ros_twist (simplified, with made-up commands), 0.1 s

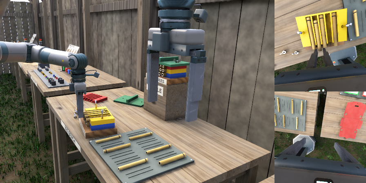R 482 -361 322, 0 0 -100, 0 -100 0, 128. L 478 314 65, 0 0 -100, -17 -98 0, 24. Base. Camera 159 -754 495, 49 82 -28, 86 -51 2

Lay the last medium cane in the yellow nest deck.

right_twist: {linear: {x: 0.000, y: 0.000, z: 0.000}, angular: {x: 0.00, y: 0.00, z: 0.00}}
right_gripper: {position: 0.128}
left_twist: {linear: {x: -0.001, y: 0.000, z: 0.038}, angular: {x: 0.00, y: 0.00, z: 0.00}}
left_gripper: {position: 0.030}
cmd_vel: {linear: {x: 0.000, y: 0.000}, angular: {z: 0.00}}
